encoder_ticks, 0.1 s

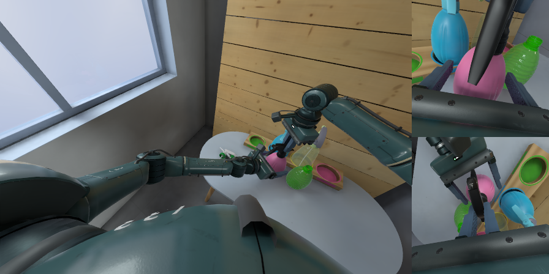R joints 67 35 -63 90 71 -102 119, 507 -187 180, 0 0 -100, 94 33 0, 14. L joints 47 6 -85 70 -21 -10 -107, 508 -189 72, 52 -80 -29, -84 -54 1, 97. Torso joints 63. Base. Camera 107 21 582, 67 18 -72, 26 -97 0
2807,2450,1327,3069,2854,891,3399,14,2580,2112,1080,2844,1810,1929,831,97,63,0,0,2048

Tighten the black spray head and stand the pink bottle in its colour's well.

2808,2450,1326,3069,2854,891,3399,0,2581,2112,1079,2843,1811,1932,831,101,64,0,0,2048
